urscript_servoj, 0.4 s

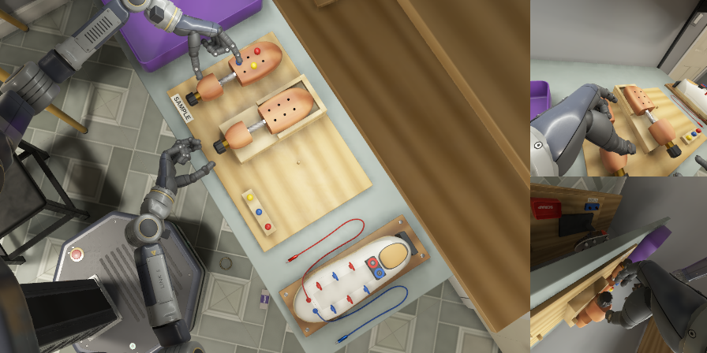R joints 30 21 -101 95 -38 -43 -38, 454 96 72, 99 -5 -16, -1 93 -37, 54, tips 14 12 124, 24 81 125, 6 82 125, -10 40 66, -21 39 59. L joints 49 51 -50 54 97 -71 -11, 598 240 136, -14 -81 -58, -98 17 -1, 59, tips 15 4 125, 15 -97 125, 6 -44 74, -10 -40 66, -21 -39 60. Torso joints 573. Base. Camera 421 -196 1329, 10 13 -99, 83 -56 1
servoj([0.5225, 0.3579, -1.7543, 1.6653, -0.6633, -0.7530, -0.6547]) # right
rq_move(111) # right
set_thumb([0.014, 0.012, 0.124]) # right
set_index([0.024, 0.081, 0.125]) # right
set_middle([0.006, 0.082, 0.125]) # right
set_ring([-0.010, 0.040, 0.066]) # right
set_little([-0.021, 0.039, 0.059]) # right
servoj([0.8488, 0.8970, -0.8676, 0.9395, 1.6928, -1.2457, -0.1888]) # left
rq_move(97) # left
set_thumb([0.015, 0.004, 0.125]) # left
set_index([0.015, -0.097, 0.125]) # left
set_middle([0.006, -0.044, 0.074]) # left
set_ring([-0.010, -0.040, 0.066]) # left
set_little([-0.021, -0.039, 0.060]) # left
set_torso([0.573])
set_base([0.000, 0.000, 0.0000])

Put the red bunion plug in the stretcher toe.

servoj([0.5342, 0.3546, -1.7685, 1.6716, -0.6682, -0.7570, -0.6541]) # right
set_thumb([0.015, 0.012, 0.124]) # right
servoj([0.8462, 0.8990, -0.8674, 0.9352, 1.6932, -1.2475, -0.1908]) # left
rq_move(98) # left
set_thumb([0.015, 0.003, 0.124]) # left
set_base([0.000, 0.000, 0.0002])
